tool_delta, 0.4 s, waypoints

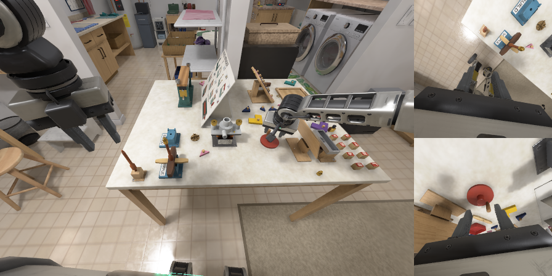R 290 443 433, 18 91 38, -90 0 43, 50. L -224 230 200, 0 100 0, 90 0 44, 41. Base. Head 4 48. Camera 543, 0 74 67, 100 0 0

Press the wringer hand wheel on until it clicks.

R500494545501500502483 B500500500
